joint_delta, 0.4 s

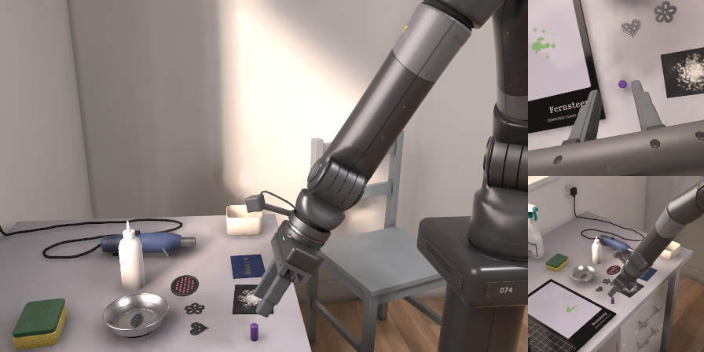R joints 39 30 -34 129 -60 -6 -94, 207 -505 819, 1 -49 -87, -100 -1 -1, 40. Camera 850 -554 1228, -95 7 -30, 8 100 0

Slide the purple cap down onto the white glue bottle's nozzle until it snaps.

R471538459496523461483500
